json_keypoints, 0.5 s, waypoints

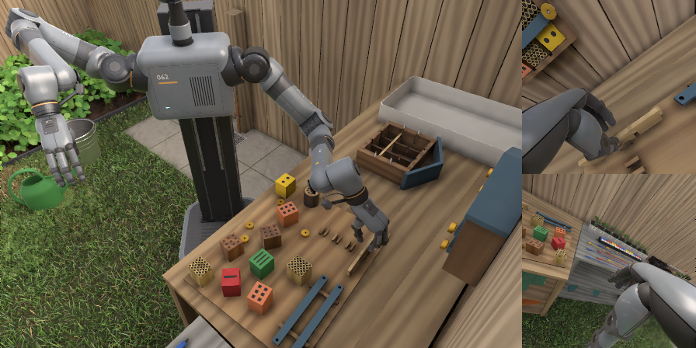R 451 -260 324, 0 1 -100, 94 34 1, 96, tips 17 -13 122, 29 106 123, 6 107 125, -18 107 121. L 574 504 79, 0 -1 -100, -65 -76 1, 18, tips 16 -29 123, 25 -64 125, 6 -64 125, -13 -40 66. Base. Camera 1196 232 946, -73 -1 -68, 3 100 -5
{"right": {"points": [451.0, -260.9, 443.5, 396.8, -279.6, 323.2, 506.0, -240.6, 323.9], "thumb": [16.8, -12.7, 121.9], "index": [29.1, 106.0, 123.5], "middle": [5.6, 107.0, 124.6], "ring": [-18.0, 106.8, 121.1]}, "left": {"points": [574.6, 505.8, 198.8, 561.6, 489.8, 79.0, 586.7, 518.8, 78.6], "thumb": [16.4, -29.5, 123.3], "index": [25.1, -64.3, 125.1], "middle": [5.6, -64.4, 124.9], "ring": [-13.1, -40.2, 66.5]}, "base": [0.0, 0.0, 0.000]}

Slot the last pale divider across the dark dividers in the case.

{"right": {"points": [451.0, -260.7, 443.6, 396.8, -279.4, 323.3, 506.0, -240.4, 323.9]}, "left": {"points": [572.4, 506.5, 167.0, 559.3, 490.5, 47.3, 584.7, 519.4, 46.8], "thumb": [16.3, -29.6, 123.3], "index": [25.5, -64.9, 125.1], "middle": [5.6, -64.5, 124.9], "ring": [-13.2, -40.2, 66.6]}}
